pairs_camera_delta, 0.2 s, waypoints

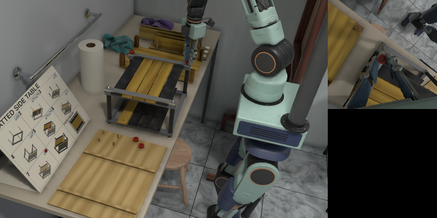R 112 -224 1619, -7 77 63, 55 56 -62, 22. Camera 1049, 7 -77 -63

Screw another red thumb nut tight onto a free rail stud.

position x=-1 y=+3 z=+0 rotation rx=-3.9 ry=+38.7 rz=+31.2 grip=-4
